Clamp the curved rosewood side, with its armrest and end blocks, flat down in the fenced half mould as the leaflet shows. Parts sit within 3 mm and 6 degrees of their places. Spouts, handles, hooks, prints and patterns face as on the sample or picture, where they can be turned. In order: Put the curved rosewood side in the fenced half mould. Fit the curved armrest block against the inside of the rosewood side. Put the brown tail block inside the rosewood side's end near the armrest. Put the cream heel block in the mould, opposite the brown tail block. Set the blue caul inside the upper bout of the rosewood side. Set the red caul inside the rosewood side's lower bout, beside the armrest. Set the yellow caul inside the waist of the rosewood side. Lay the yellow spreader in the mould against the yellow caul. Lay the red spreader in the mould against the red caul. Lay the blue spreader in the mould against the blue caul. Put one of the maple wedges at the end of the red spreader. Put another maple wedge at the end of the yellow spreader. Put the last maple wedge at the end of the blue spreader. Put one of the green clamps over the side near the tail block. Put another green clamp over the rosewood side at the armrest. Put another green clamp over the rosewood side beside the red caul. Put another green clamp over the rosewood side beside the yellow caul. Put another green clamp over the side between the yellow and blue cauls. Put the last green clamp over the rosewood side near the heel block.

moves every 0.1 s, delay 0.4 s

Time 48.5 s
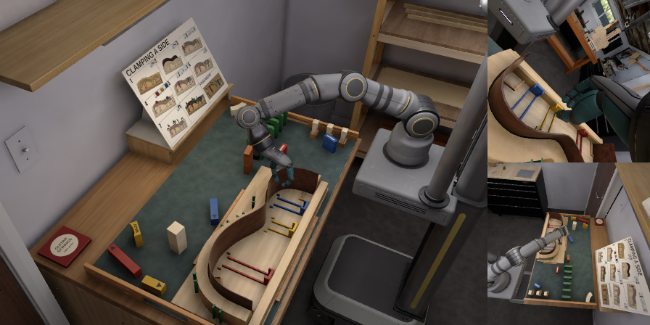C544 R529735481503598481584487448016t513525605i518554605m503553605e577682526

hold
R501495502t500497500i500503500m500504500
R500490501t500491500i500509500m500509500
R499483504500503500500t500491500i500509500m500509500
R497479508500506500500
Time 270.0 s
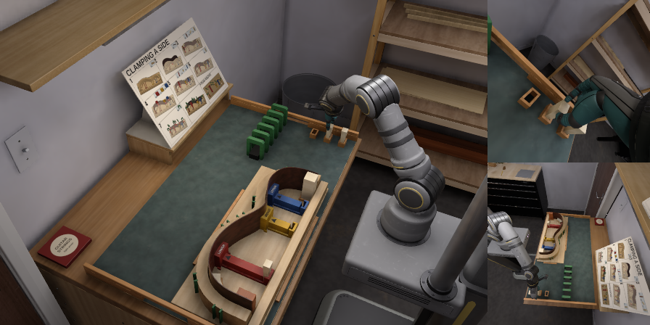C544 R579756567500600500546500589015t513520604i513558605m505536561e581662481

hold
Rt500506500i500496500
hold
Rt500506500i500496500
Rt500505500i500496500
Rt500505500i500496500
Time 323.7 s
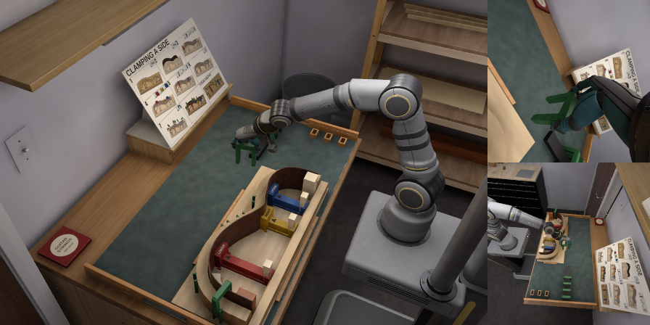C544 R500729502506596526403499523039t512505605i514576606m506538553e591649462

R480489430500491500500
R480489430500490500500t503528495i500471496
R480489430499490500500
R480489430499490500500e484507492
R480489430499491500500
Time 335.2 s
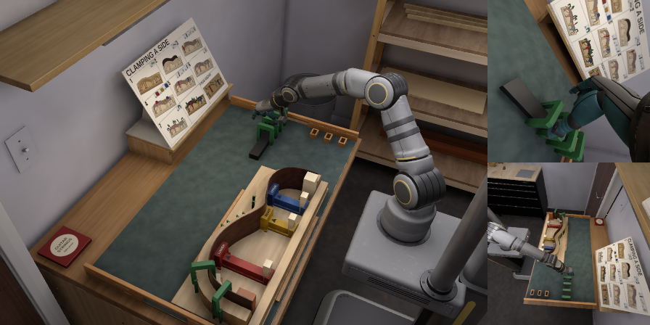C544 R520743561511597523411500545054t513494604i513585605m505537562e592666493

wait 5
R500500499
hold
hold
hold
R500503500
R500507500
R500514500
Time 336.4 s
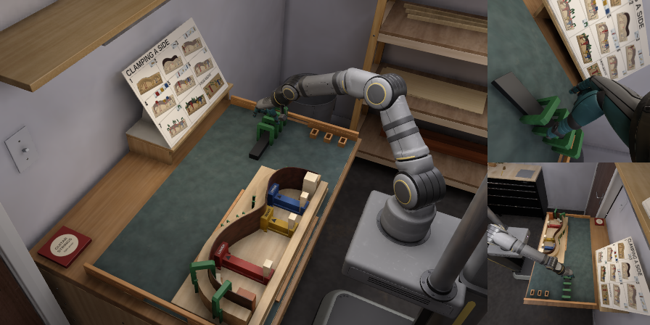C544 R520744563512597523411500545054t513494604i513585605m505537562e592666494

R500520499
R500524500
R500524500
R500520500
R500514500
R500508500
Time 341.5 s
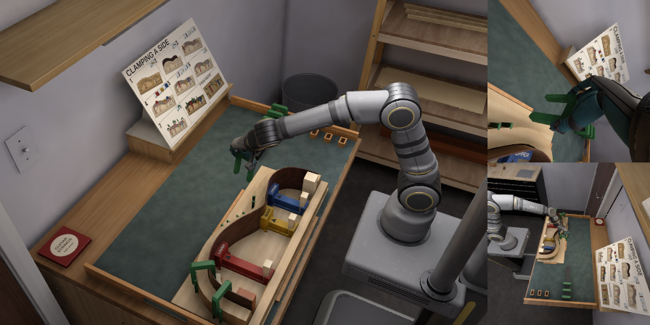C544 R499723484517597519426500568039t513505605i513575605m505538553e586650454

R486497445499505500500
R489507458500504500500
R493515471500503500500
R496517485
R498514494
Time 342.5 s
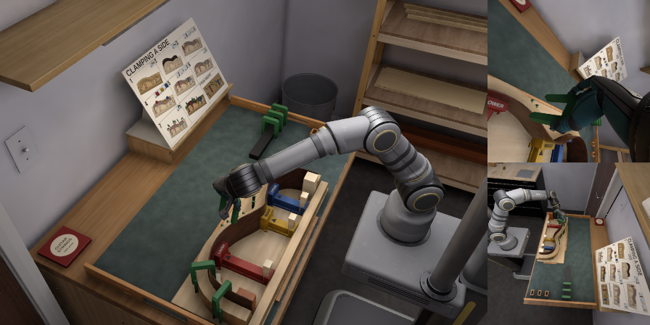C544 R490724449520596517435500576039t513505605i513575605m505538553e573658444

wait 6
R501499502
hold
hold
R500500502
hold
hold
R500500501501500499500
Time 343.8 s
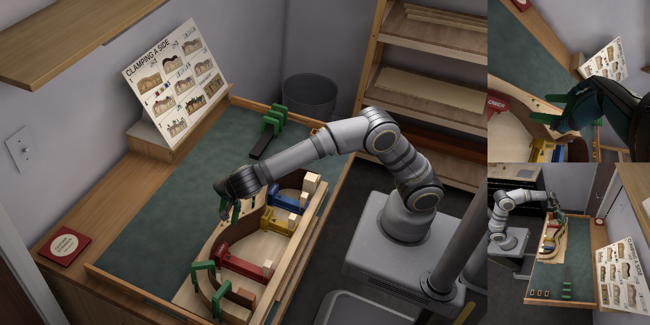C544 R490724450520596517435500576039t513505605i513575605m505538553e573658444

R500500501502500498500
R499501500505500496500
R498503500507500493500t503528496
R498504500509501492500
R498504500509501491500
R498503500507501493500
R499502500505500495500
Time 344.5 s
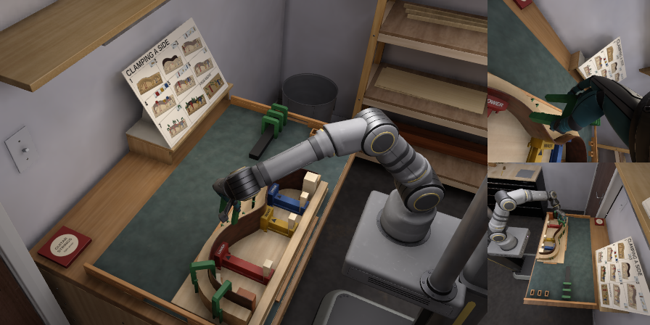C544 R490725450524595521435499576039t513505605i513575605m505538553e571660443

R499502501
R501504502
R503509504497500503500
R505514505494500507500
R507517507491500511500
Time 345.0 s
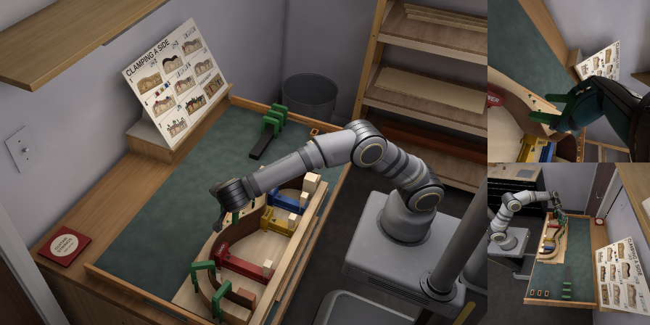C544 R489726450533590530435498576039t514504605i513575605m505538553e566665441

R507519507490500512500
R506519506490500511500
R505518506492500509500
R504514504
R503510503
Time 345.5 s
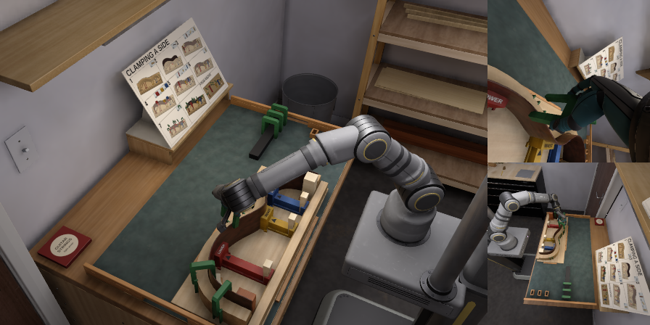C544 R491732451524594523435498576039t514504605i513575605m505538553e570661443

R503506504
R503503504500500499500
R500501502504500495500
R496501498508500490500t500528496
R491502494512500487500
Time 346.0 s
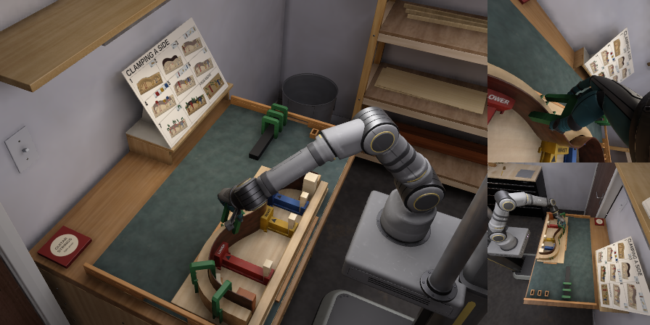C544 R492738452516597516436498576039t514504605i513575605m505538553e572659445

R489503492512500486500
R490505493510500488500
R493507495507500492500
R496508498
R498507500
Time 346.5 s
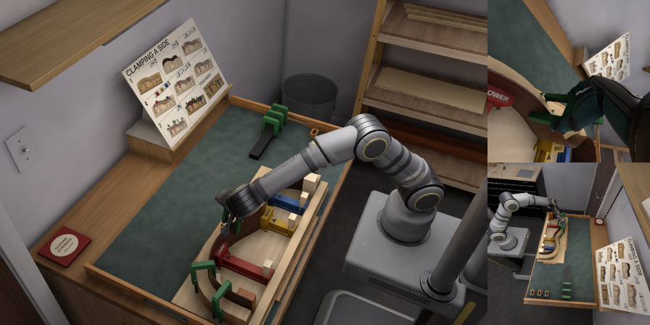C544 R491738451528592526435498576039t512504605i513574605m505538553e566665442

R499506501t504529496
hold
hold
hold
R500509502t506534494i502468495
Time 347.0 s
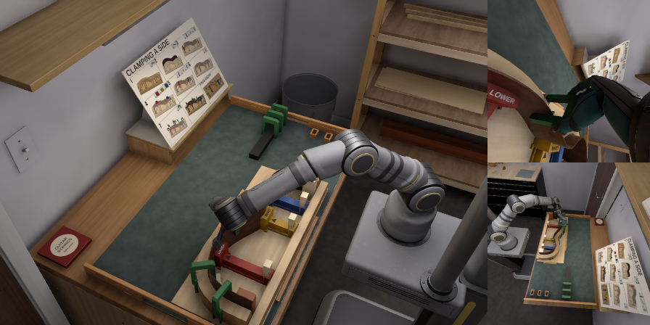C544 R489740450534588532435498576039t510504604i513574605m505538553e562670439

R500514502500501500500t507535494i503466494
R500517502t507536493i503466494
R501518502500502500500
R501516502
R500515502
R500512502500501500500
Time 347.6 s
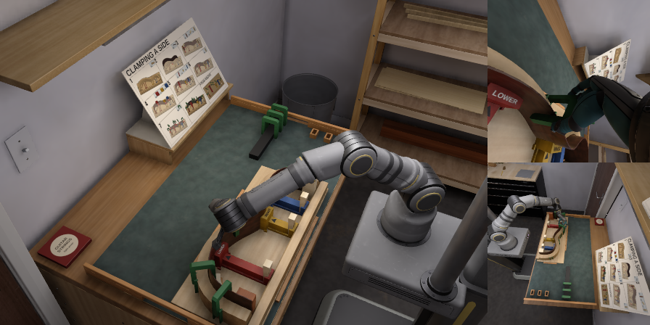C544 R489742450535588532436498577039t511504605i513574605m505538553e561672439

R501511503
Rt503536494
R501510503
R501510503499500499500
hold
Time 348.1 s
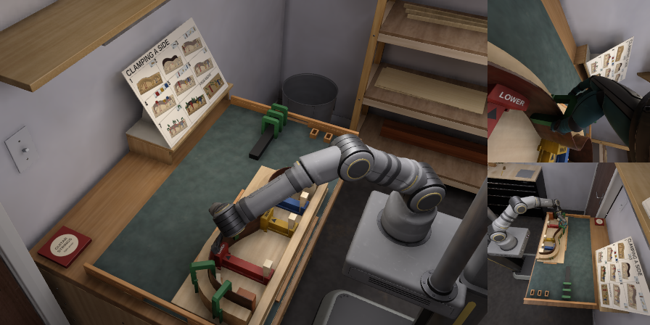C544 R488745449535588532437497578039t512504604i511574605m505538553e560673438

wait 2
R501505502t502519499i502482499
R501501501500500500500t501500500i500500501
R500500501t500499500i500501500
Rt500499500i500501500
Rt500498500i500501500
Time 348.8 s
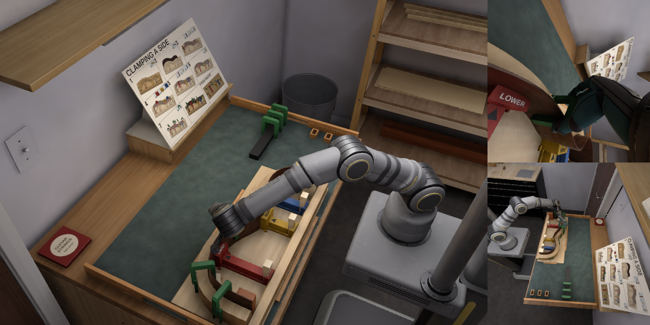C544 R488745449535588531437497578040t510504604i511574605m505538553e559674438

Rt500498500i500502500
Rt501494500i501506500m500499504
Rt502496500i501504500
Rt502498500i501502500m500499509
R501499502i501500500m500500507
R501495502t501501500i501500500m500501507
R501490502t501498500i501503500m500501506
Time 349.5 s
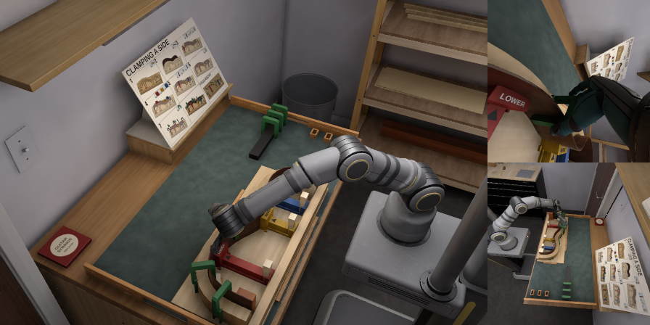C544 R488745449535588532437497578049t510497604i511581605m505537554e560674438

R500480501t501497500m500501505e504493505
R500470501m500500499
R502465507
R505467514499499500500
R509475528499497501500
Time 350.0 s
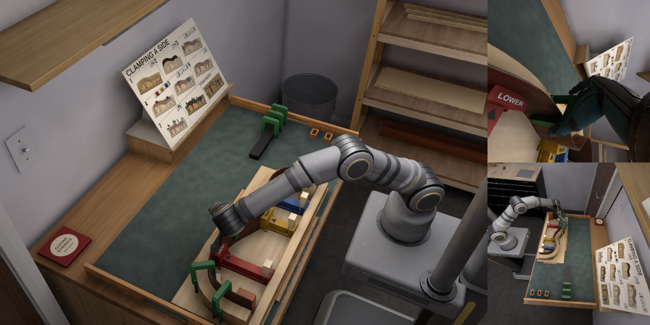C544 R488743450535588532437497578051t512496604i512583605m505537565e560672439

R513484542498496502500
R517494556498494502500
R520501565498494502500
R521505570497493502500
R522507571497493502500
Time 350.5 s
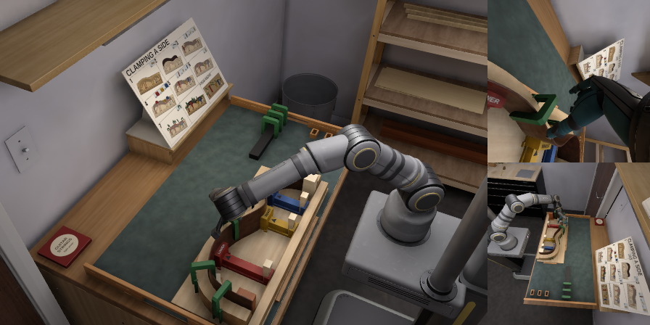C544 R490731455534589531436497577054t513494604i513584605m505537563e566664443

R522508571497493502500
R522508571497493502500
R522508572497493503500
R522508572497493503500
R522508571497493502500
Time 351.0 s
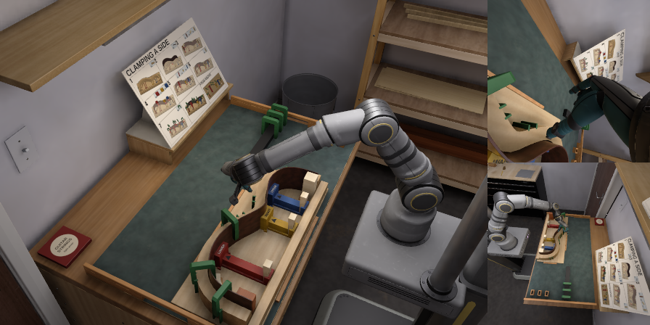C544 R498732481528591531429498570054t513494604i513584605m505537563e577655453

R521508571497493502500
R521508572497493502500
R521508572496494502500
R522508572497494502500
R522508571497493502500
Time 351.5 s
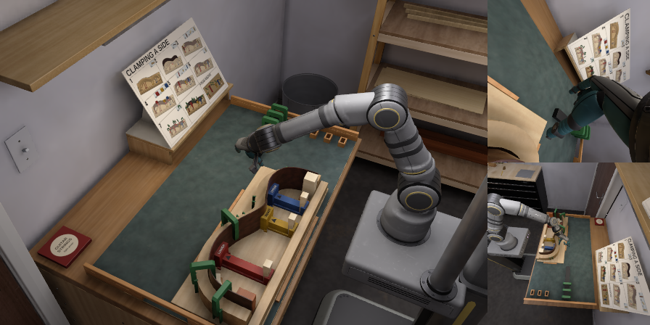C544 R506736510522593530422499563054t513494604i513584605m505537563e583653461

R522508572497493502500
R521508571497493502500
R521508570497493502500
R520507566497493502500
R518506557498494502500e525531547
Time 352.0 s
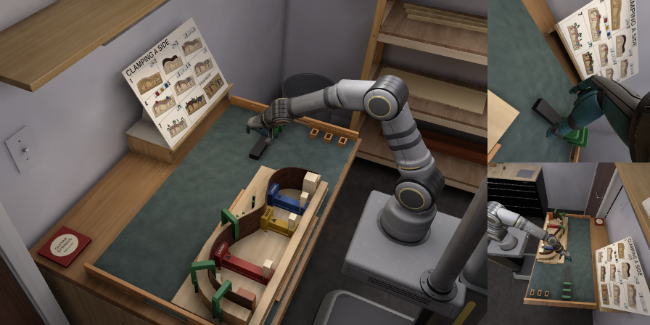C544 R515740539518595527417500555054t513494604i513584605m505537563e586656476

R515504547498496502500
R511503533499497501500
R507502522
R504502512
R502501506500499500500
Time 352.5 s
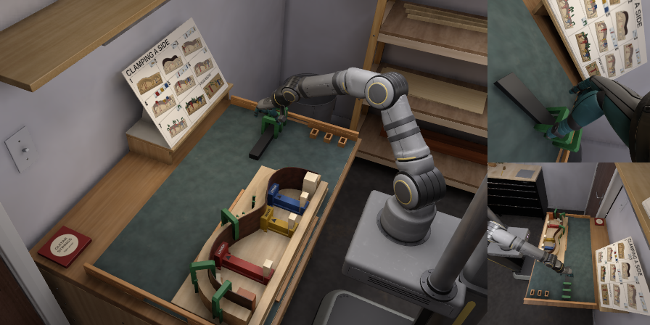C544 R523743565513596524412500547054t513494604i513584605m505537563e595668496

hold
hold
hold
hold
hold
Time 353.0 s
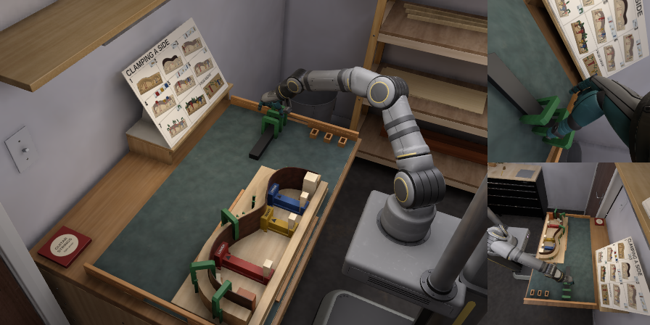C544 R525744573512597523411500545054t513494604i513584605m505537563e597672501

hold
hold
R499500499
R499500498
hold
hold
R500499500
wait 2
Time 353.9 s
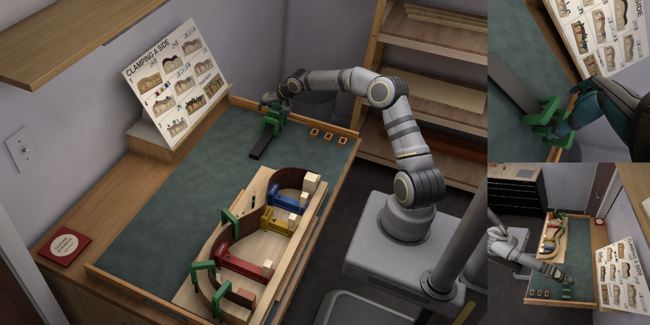C544 R525744573512597523411500545054t513494604i513584605m505537563e597672500

R500502500
R500506500
R500514500
R500520500
R500525500
R500525500
R500520500
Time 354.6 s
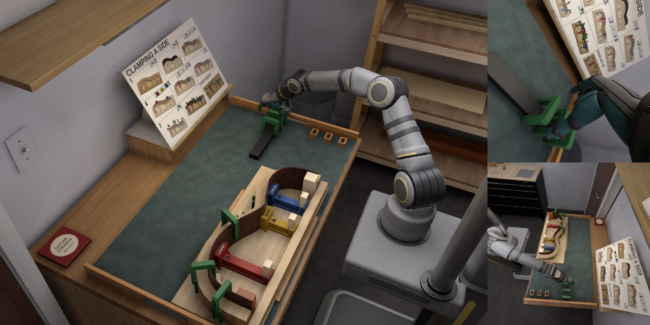C544 R525745573512597523411500545054t513494604i513584605m505537563e596672501

R500514500
R500507500
R500503500
hold
R500501500
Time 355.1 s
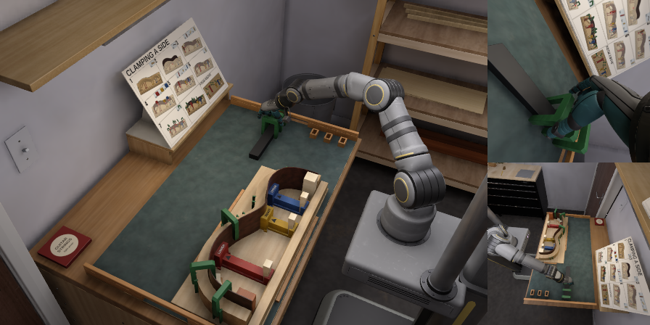C544 R525754573512597523411500545054t513494604i513584605m505537563e595676502

Rt500506500i500495500
hold
Rt500506500i500496500
Rt500505500i500496500
Rt500506500i500496500
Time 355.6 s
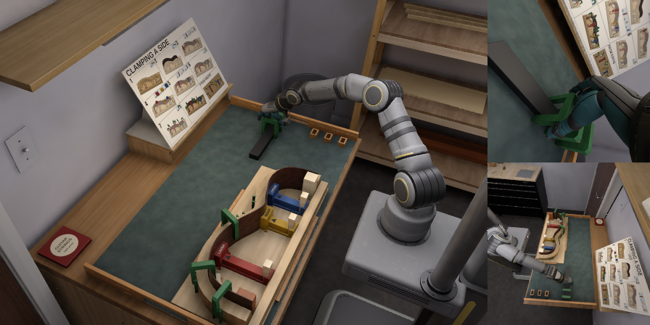C544 R525755573512597523411500545052t513495604i513583606m505537563e594676502

Rt500506500i500496500
Rt500502500i500499500
Rt500506501i500495501m500500499
Rt500510501i500490501m500500497
Rt500513500i500487500
Rm500500497
